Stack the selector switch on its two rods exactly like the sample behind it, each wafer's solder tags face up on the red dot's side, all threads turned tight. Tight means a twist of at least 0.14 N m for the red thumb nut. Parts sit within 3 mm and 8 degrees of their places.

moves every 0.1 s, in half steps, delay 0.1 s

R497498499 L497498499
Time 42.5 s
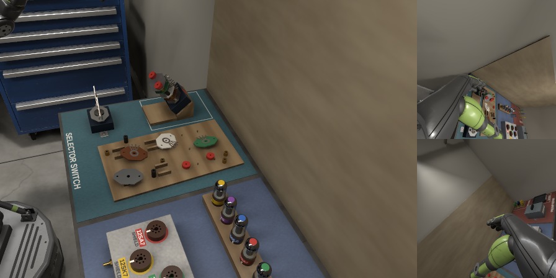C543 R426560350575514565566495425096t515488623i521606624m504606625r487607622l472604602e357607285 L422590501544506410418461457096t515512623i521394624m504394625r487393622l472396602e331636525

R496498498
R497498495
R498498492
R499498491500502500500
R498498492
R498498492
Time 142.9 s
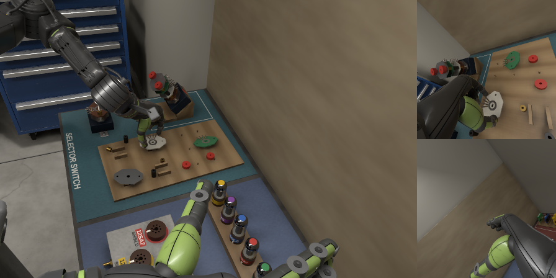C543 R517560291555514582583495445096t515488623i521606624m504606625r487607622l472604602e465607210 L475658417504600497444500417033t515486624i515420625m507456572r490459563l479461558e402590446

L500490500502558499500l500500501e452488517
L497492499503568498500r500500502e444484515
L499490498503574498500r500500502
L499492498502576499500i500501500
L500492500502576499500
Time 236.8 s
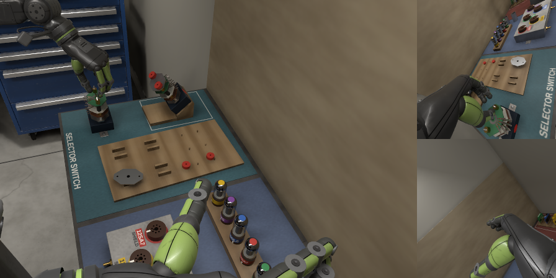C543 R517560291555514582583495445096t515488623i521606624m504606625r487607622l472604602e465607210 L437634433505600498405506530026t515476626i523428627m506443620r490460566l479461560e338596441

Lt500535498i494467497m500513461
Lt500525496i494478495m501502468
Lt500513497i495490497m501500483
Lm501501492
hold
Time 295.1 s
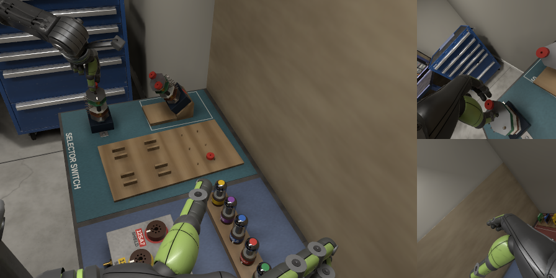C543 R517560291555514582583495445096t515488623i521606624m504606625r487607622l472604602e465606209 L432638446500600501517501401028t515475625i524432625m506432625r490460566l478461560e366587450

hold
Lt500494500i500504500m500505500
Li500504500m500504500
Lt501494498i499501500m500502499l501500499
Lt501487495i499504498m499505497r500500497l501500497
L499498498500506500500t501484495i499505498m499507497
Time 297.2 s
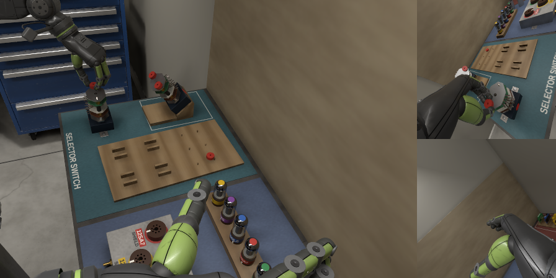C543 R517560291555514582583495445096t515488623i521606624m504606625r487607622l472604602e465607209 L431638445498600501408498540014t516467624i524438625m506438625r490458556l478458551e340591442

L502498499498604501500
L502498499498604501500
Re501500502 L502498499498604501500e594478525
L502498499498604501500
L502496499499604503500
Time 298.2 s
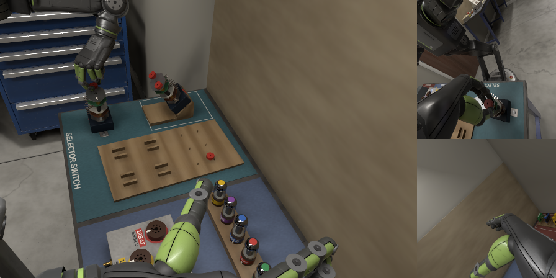C543 R517560291555514582583495445096t515488623i521606624m504606625r487607622l472604602e465607210 L432638447499600501564500577014t515467624i524438625m506438625r490457556l478458551e380584450

L498496497501528502500
hold
Lt498486495r500499500
Lt498490497i499503499m500506497
hold
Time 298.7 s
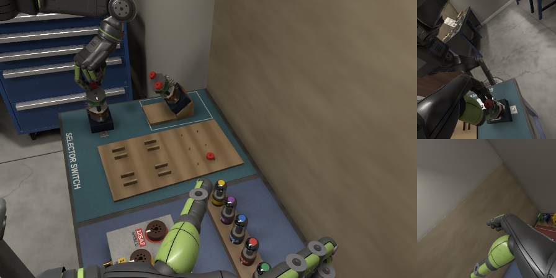C543 R517560291555514582583495445096t515488623i521606624m504606625r487607622l472604602e465607209 L432638447499600501577500564014t515467624i524439625m506438625r490457556l478458551e382584450

Lt498491497m500506498
Lt499496499i500502500m500503500
Lt501500500i500499500m500499500
L501494497500484500500t500502500i500497500m500497500
L499494498500460500500t500504500i500495500m500495500
L497494499500430500500m500496500
L496494500500404500500t500504500r500501501l500501501e443504502
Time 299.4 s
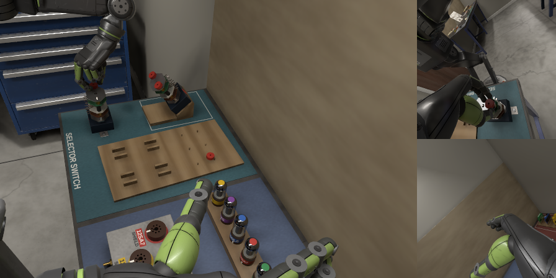C543 R517560291555514582583495445096t515488623i521606624m504606625r487607622l472604602e465607209 L432637446498600501562500578022t515471624i524434625m506433625r490457556l478458551e378584450

L496496500500392500500r500500503
L497498499502390499500i500499500r500501504l501502505
L496498498502388499500r500503505l501501504
L498498497499386498500t500501500r500502506l501502504
L498498497499386498500m501500500l501501503
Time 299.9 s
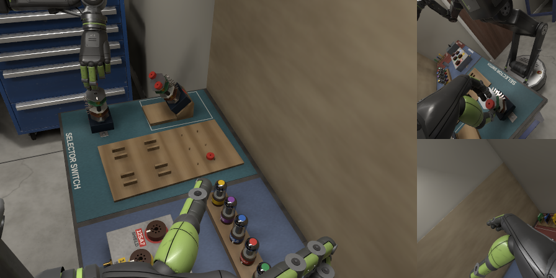C543 R517560291555514582583495445096t515488623i521606624m504606625r487607622l472604602e465607209 L431637446497600501467498594027t515474624i524432625m506432625r490459561l478460555e355588448

L496498498502388499500r500499503
L498498497502394499500r500500502l500500502e417526464
L499498498502398499500
L501498497499402498500l500500501
L501498497499410498500
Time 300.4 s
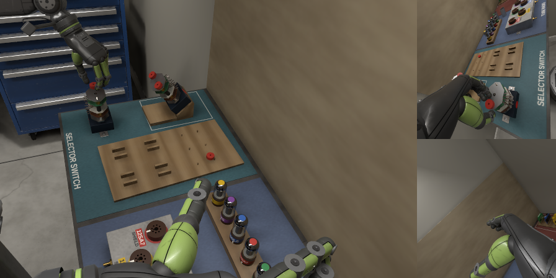C543 R517560291555514582583495445096t515488623i521606624m504606625r487607622l472604602e465607210 L432637445498600500403498524027t514474624i524432625m507432625r490460566l478461559e335593440

L501498497500412500500e481504488
L501498497500412500500
L502498499502412499500
L502500499500410500500
L503498501500404500500
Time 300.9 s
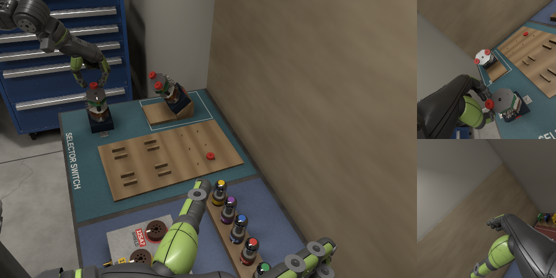C543 R517560291555514582583495445096t515488623i521606624m504606625r487607622l472604602e465607209 L432637445499600500416499446027t514474624i524432625m507432625r490460566l478461559e336592440

L503498501500398500500
L503500501501394502500
L501502502501392502500
L500504500503408501500e604482521
Re502504503 L500504500501434502500
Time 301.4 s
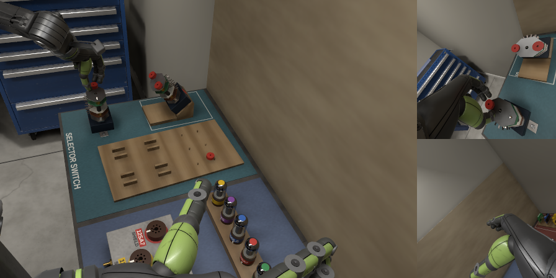C543 R517560291555514582583495445096t515488623i521606624m504606625r487607622l472604602e465606209 L432637445501600500494500400027t514474624i524432625m507432625r490460566l478461559e361587449

L500500500501464502500
L497500499
hold
hold
Lt501495500i500504500m500505500
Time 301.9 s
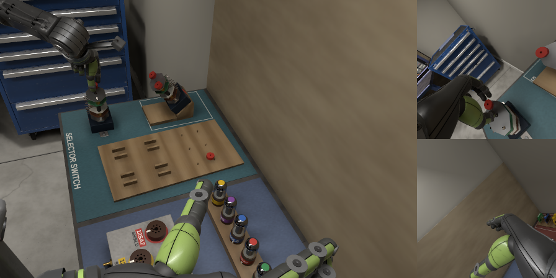C543 R517560291555514582583495445096t515488623i521606624m504606625r487607622l472604602e465607210 L432638446500600501517501401027t514474624i524432625m507432625r490460566l478461559e366587450

hold
Li500504500m500505500
Lt500496500i500504500m500504500
Lt500498499i499500500m500502499
Lt501493498i499502499m499504498r500500498l501499499
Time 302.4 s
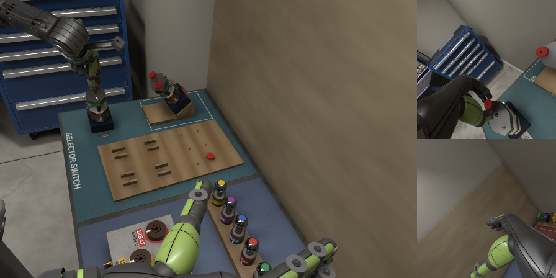C543 R517560291555514582583495445096t515488623i521606624m504606625r487607622l472604602e465607210 L432638446500600501516501401018t515470624i523437625m507437625r490460566l478461559e367587450

Lt501488496i499504498m499506497r500500497l501499497
hold
L499498498500504500500i500504499m500506498r500500497l501500497
L497498499500520500500r500500497
L497498499499542498500l500500498
L497498499497570499500r500500497l500500498
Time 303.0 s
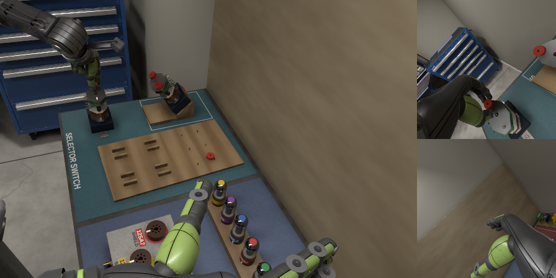C543 R517560291555514582583495445096t515488623i521606624m504606625r487607622l472604602e465607210 L432638445499600501506501400015t516468623i524439624m506438625r490460561l479461555e362587450

L497498499498590501500
L497498499500602500500t499489497r500499497l500499498
L497498499499602498500t499487496i499504499m500507497e398522459
L497498499499598498500t499485496i499505499m500508497
L497498499499592498500t498485495i499506498r500499499l500499499
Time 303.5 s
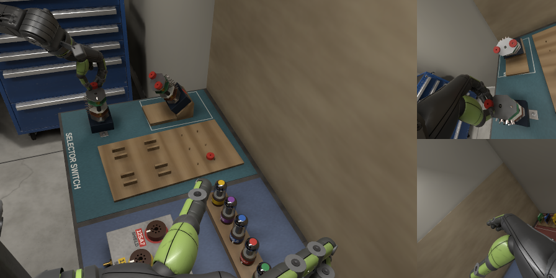C543 R517560291555514582583495445096t515488623i521606624m504606625r487607622l472604602e466607210 L432638445499600500429499429014t517467623i524439624m506438625r490459557l478460552e337592441

L498498501499590498500m500509496e465514477
L498498501499588498500r500499499l500499499
L498498501499586498500
L498498501498586501500
L500498500498590501500
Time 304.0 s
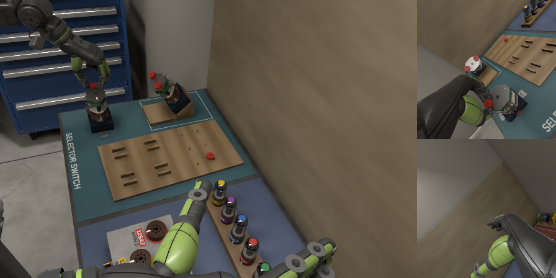C543 R517560291555514582583495445096t515488623i521606624m504606625r487607622l472604602e465607210 L432638445499600500400499504014t517467624i524439624m507438625r490458556l478458551e334593439

L500498500498594501500
L500498500498602501500
L500498500498604501500
L500498500498604501500
L500498500498604501500
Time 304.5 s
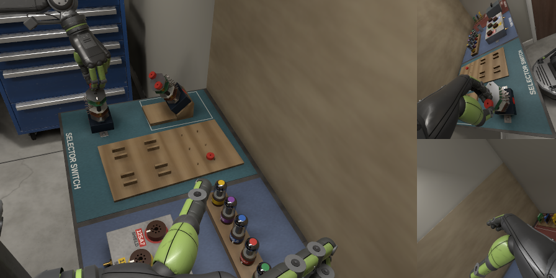C543 R517560291555514582583495445096t515488623i521606624m504606625r487607622l472604602e465607210 L431639446498600501441498580014t517467624i524438624m507438625r490458556l478458551e352589447

L499498498498604501500
L498498497499604503500t497486496i499508498m500507498r499499499e593480511
L496496498499604503500
L497496499500604500500t493486495m500505498
L495498499500600500500
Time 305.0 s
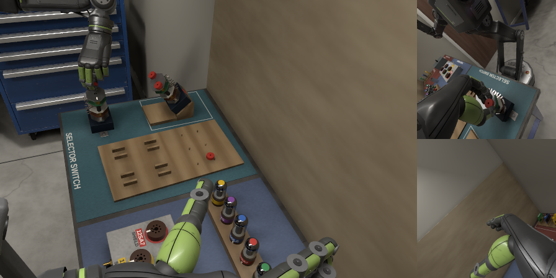C543 R517560291555514582583495445096t515488623i521606624m504606625r487607622l472604602e465607210 L432638446498600501532500595013t517467624i524437625m506440625r490457556l478458551e375585451

L496498500501582502500e552488497
L496498500499560503500
L494498501501532502500t499487495
L495498503500512500500
L493498504500502500500t503488496i498509497m500502499
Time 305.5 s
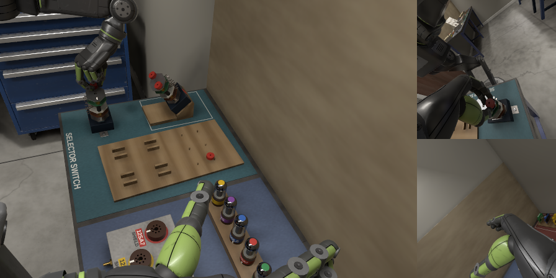C543 R517560291555514582583495445096t515488623i521606624m504606625r487607622l472604602e465607210 L432638446498600501577501564011t511466623i524437625m506442624r490457556l478458551e382583450

hold
Lt503491497i499508497
L493496504t501497499i500502499m500501500
L493494504502496499500t500501500i500499500m500499500
L495494503502478499500t500502500i500496501m500497500
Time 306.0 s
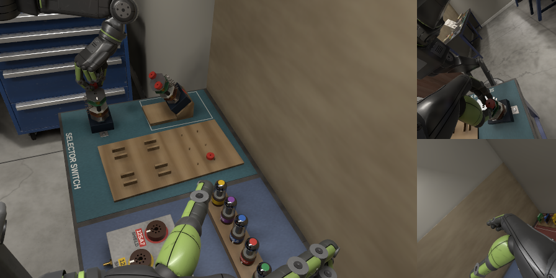C543 R517560291555514582583495445096t515488623i521606624m504606625r487607622l472604602e465607210 L432638446498600501577501564015t511468623i524437625m506441624r490457556l478458551e382583450

L497496502502456499500t500503500i500494501m500495500
L497496502500428500500t502505500i500496500m501492500r500502504l500501504
L497496502500408500500t504506501i500498500m501492501r500501504l500501503e444500501
L497496499502398499500t503504501m500496501r500502507l501502506
L498496497501398497500l501501503
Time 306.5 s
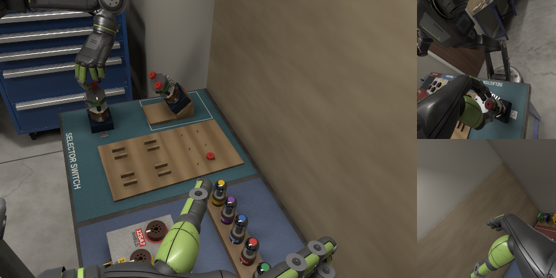C543 R517560291555514582583495445096t515488623i521606624m504606625r487607622l472604602e465607210 L431637446497600501521499598029t514475624i524432625m506431625r490459560l478460555e371584450

L499498498501398497500r500500503l500500503
L499498498500396500500t501500500r500500502l500500502
L499498498500396500500r500500502
L498498497501398497500
L498500497501398497500r500500502l501500501
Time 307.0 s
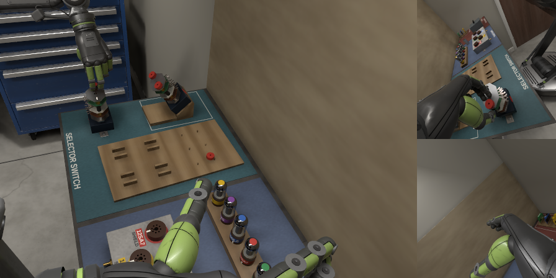C543 R517560291555514582583495445096t515488623i521606624m504606625r487607622l472604602e465607210 L432638446497600500433498574029t515475624i524431626m506431625r490460565l478460558e347590446

L498502497502402499500e428524466
L498502497500420500500
L501500497499440498500
L500500500499468498500
L500500500500490500500
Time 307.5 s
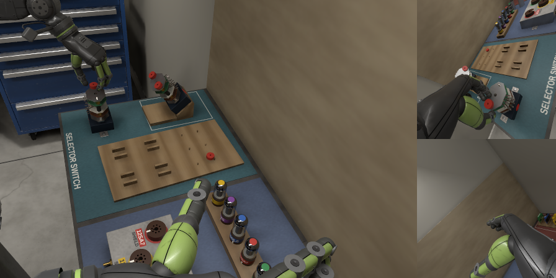C543 R517560291555514582583495445096t515488623i521606624m504606625r487607622l472604602e465607210 L432638445499600500402499519029t515475624i524431626m506431625r490460566l479460559e335593440

hold
L501498497500500500500
L499498498
Lt500495500i500506500m500505500
Lt500490500
Lt500493500i500506500m501505500
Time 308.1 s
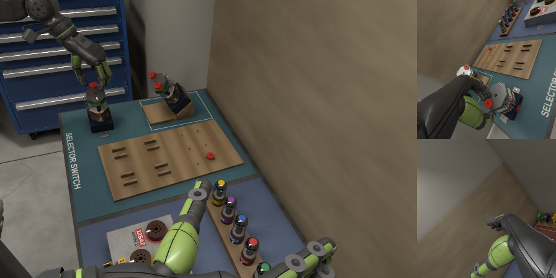C543 R517560291555514582583495445096t515488623i521606624m504606625r487607622l472604602e465607210 L431638445499600500402499518024t515473624i524435626m506434626r490460566l479460559e335593440

Li500505500m501505500
Lt500496499i499504499m500503499r500500499
Lt502482493i498510496m499509495r500500497l500500498
L500498500500502500500t504470487i497515494m499514493
L500498500500512500500t503472488m499512494r500500497l501500497
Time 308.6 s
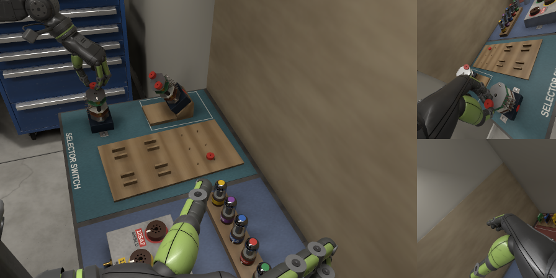C543 R517560291555514582583495445096t515488623i521606624m504606625r487607622l472604602e465607210 L432639445499600500402499519013t515467624i524439625m506438624r490460564l478460558e335593440

L500498500500526500500t503472488i498515494m499513494r500500497
L502498499500542500500r500500497l501499498
L502498499500554500500t502474489m500512495r500500497l500500498
L502498499500560500500t501475490i497513495m501510496r500500497l500500498
L502498499500562500500t499477491i497512496l500500498
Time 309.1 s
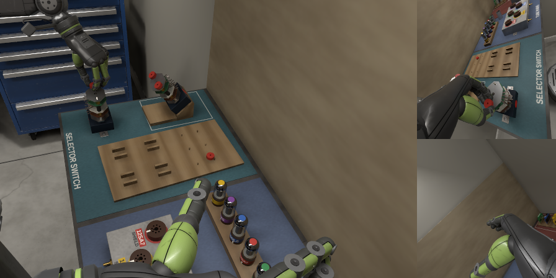C543 R517560291555514582583495445096t515488623i521606624m504606625r487607622l472604602e465607210 L431639446499600500417499555011t519466624i525440625m505440624r490460560l479460554e342591443

L501498497500562500500t497478491m501509496r500499497l500499498
L498498497500562500500t494479492m501507497l500499498
L498498497501562502500t492480493i497512496m500506498
L498498497501560502500t491481493m500506498r500499499l500499499
L500498500500550500500t491482493i498510497m500507497
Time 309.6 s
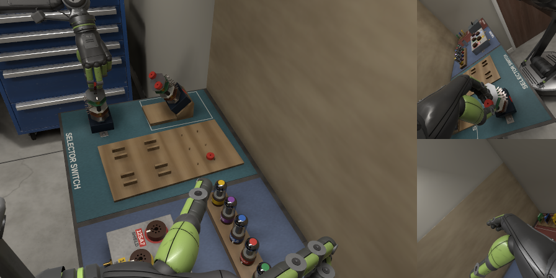C543 R517560291555514582583495445096t515488623i521606624m504606625r487607622l472604602e465607210 L431638445498600500459499591011t521465624i524441625m505439625r490459557l478459551e355588448

L503498501500536500500t490484493i499508497r500499499
L502498499500520500500t489486494i499507497r500499499
Lt488486495i499507498m501507497
Lt491483493m501508496
Lt492480492i498508497m500509496
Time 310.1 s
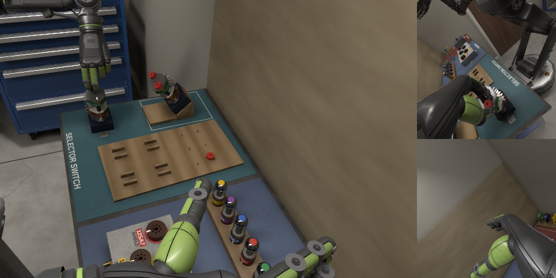C543 R517560291555514582583495445096t515488623i521606624m504606625r487607622l472604602e465607210 L431638446498600500475500597012t517467624i524441625m506438625r490458556l478458551e359588449

Lt495485495i498506498m500507497
Lt498495498i500502499m500503499
Lt500501500i501498500m500499500
Lt500503500i501496500m500497500
Lt499505500i500495500m500495500
Lt498509500i499490500m500492500r500500503l501502502
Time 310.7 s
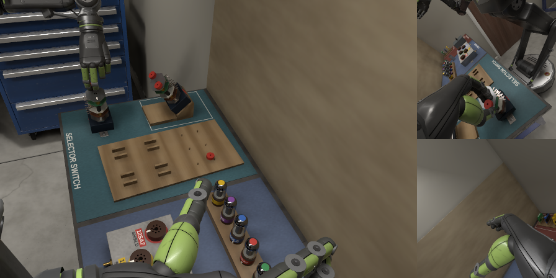C543 R517560291555514582583495445096t515488623i521606624m504606625r487607622l472604602e465607210 L431638446498600500475500597018t518470624i525438625m506436625r490458556l478458551e360588449

Lt497508500i499493500m500495500r500501504l500501503
Lt498504500r500502507l501502506
Lt499500500r500500504
L497496499r500500504l500500502
L497494499l500500502
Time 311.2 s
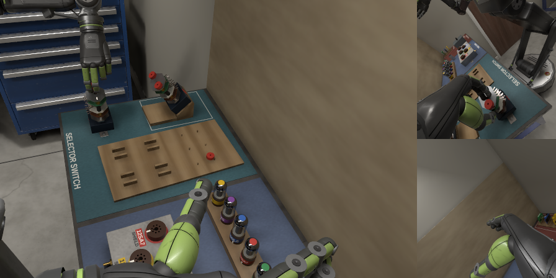C543 R517560291555514582583495445096t515488623i521606624m504606625r487607622l472604602e465607210 L431638446498600500475499597032t516477624i524430625m506430625r490459563l479461557e360587449

L499482498
L502470499502498499500r500500502
L514468492502488499500l500500501
L527474483503474498500r500501501
L548484476508458490500
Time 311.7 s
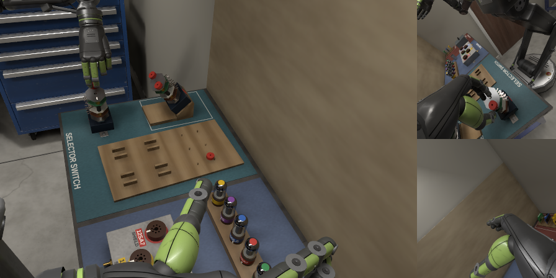C543 R517560291555514582583495445096t515488623i521606624m504606625r487607622l472604602e465607210 L434633445498600501469498595032t516477624i524430625m506430625r490459566l478461559e359587449

L563496469512444481500
L572502464513436471500
L572504461512434465500
L571504462507438465500
L567506464499442468500
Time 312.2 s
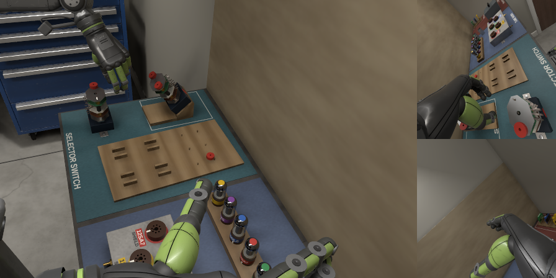C543 R517560291555514582583495445096t515488623i521606624m504606625r487607622l472604602e465607210 L452633437516598515425502566032t516477624i524430625m506430625r490460566l478461559e354588448

L564506466492448472500
L560508468489452478500e530492507
L559508469485454483500e545492508
L560510471483452484500e558500512
Re503504501 L561514470482450485500e571516509
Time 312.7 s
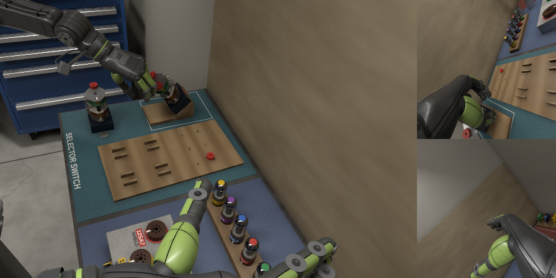C543 R517560291555514582583495445096t515488623i521606624m504606625r487607622l472604602e465607210 L470635429527595518406523524032t516477624i524430625m506430625r490460566l478461559e364588450

Re501498502 L565512468479448485500e583528506
L573514466476442487500
L585518463472434491500
L591522461471430501500
L590526464471430513500
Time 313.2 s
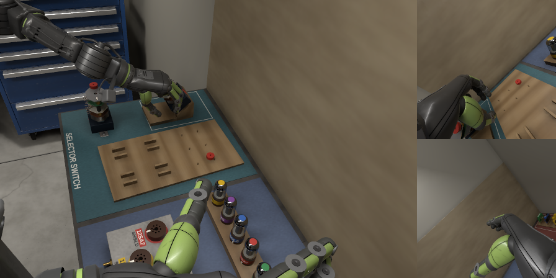C543 R517560291555514582583495445096t515488623i521606624m504606625r487607622l472604602e465607210 L490640420528595512411531467032t516477624i524430625m506430625r490460566l478461559e395595448

L586530464472430524500
L582534465476432531500
L574540467484438528500e633506403
L564548471491446520500
L544546480496462509500
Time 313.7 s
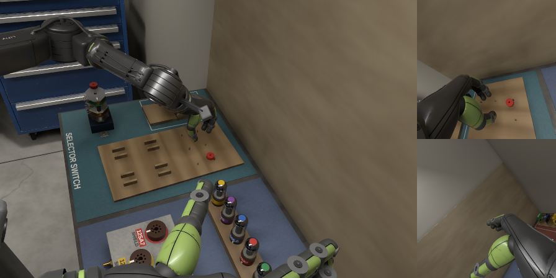C543 R517560291555514582583495445096t515488623i521606624m504606625r487607622l472604602e465607210 L512650411503600502444503417032t516477624i524430625m506430625r490460566l478461559e432599426

L522538489499478503500
L504524500
L498510501500498500500
hold
hold
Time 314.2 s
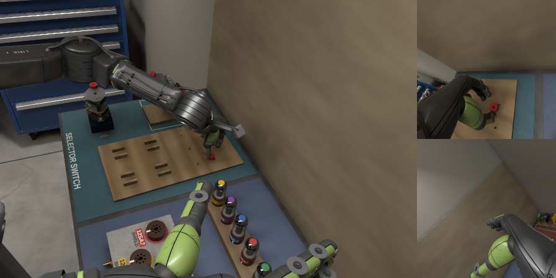C543 R517560291555514582583495445096t515488623i521606624m504606625r487607622l472604602e465607210 L517657409500600501457501410032t516477624i524430625m506430625r490460566l478461559e437603420

L498498501
L497508499
L495518496501500497500
L495520499
L496516500
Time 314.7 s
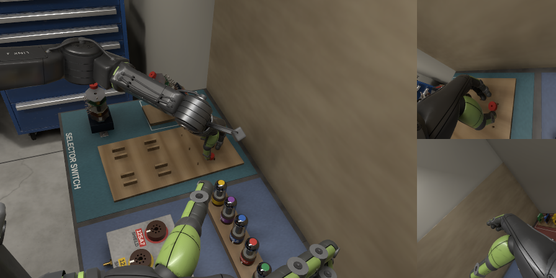C543 R517560291555514582583495445096t515488623i521606624m504606625r487607622l472604602e465607210 L517660408501600501457502410032t516477624i524430625m506430625r490460566l478461559e436604419

L498512501
L497508499
L497504502
hold
hold
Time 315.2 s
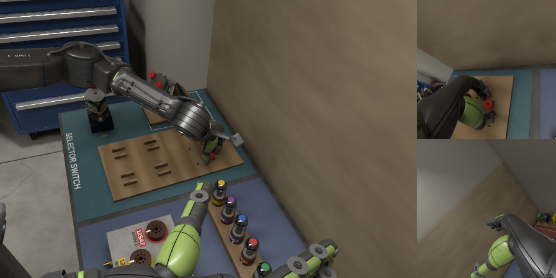C543 R517560291555514582583495445096t515488623i521606624m504606625r487607622l472604602e465607210 L517663408501600501457502410032t516477624i524430625m506430625r490460566l478461559e436606419

L498498501
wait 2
Lt499495500i500504500m500506500
Lt500496500m500503500
Lt500495499i500501500m500502499r500500499
Lt500497500i500503500m500504500r499500500
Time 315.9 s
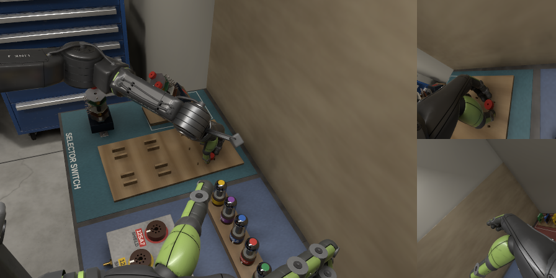C543 R517560291555514582583495445096t515488623i521606624m504606625r487607622l472604602e465607210 L517663408501600501457502410024t515472624i524433625m506433625r490460566l478461559e436606419

Li500503500r500500501
Lt500498501r500500501
Lt500497500i500504500m500504500
Lt500496500
Lt500501500i500504500m501500500
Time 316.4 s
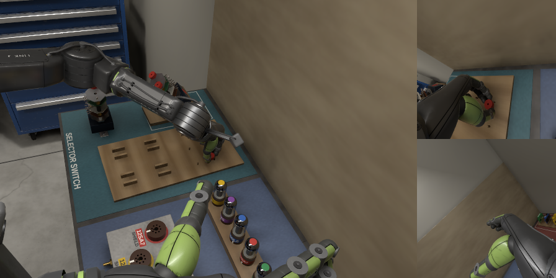C543 R517560291555514582583495445096t515488623i521606624m504606625r487607622l472604602e465607210 L517663408501600501457502410017t515470625i524438625m506438626r490460566l478461559e436606419

Lt500496499i499500500m500502499r500500499
Lt500491497i499501499m500504498r500500497l501500498
Lt501488497i499502499m499505498
L497496502t501491498r500500497l501499497
L496482500i500504499m500506498r500500497
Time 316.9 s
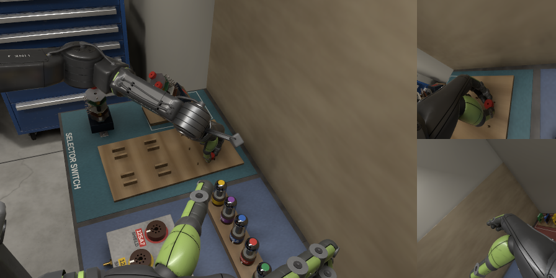C543 R517560291555514582583495445096t515488623i521606624m504606625r487607622l472604602e465607210 L517663408501600501457502410015t516468624i523438625m506438625r490460563l479460557e436606419

L496464500t500492498r500500497l500500498
L484442505499498498500r500500497l500500498e495472515
L468424510501494495500e484464528
L441418519506488482500r500499497l500499498e458466554
L417426525507482470500
